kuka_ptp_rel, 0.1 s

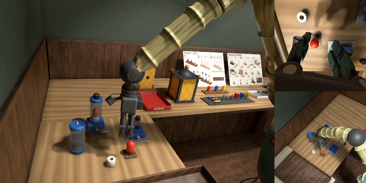R joints 145 -13 10 100 7 -43 3, 738 -24 119, 0 0 -100, 13 -99 0, 55. Torso joints 518. Camera 683 576 550, 4 -91 -41, -99 -10 11

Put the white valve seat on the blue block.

PTP_REL {A1 -1.75, A2 -0.08, A3 1.93, A4 -2.19, A5 -2.60, A6 -0.45, A7 3.03}
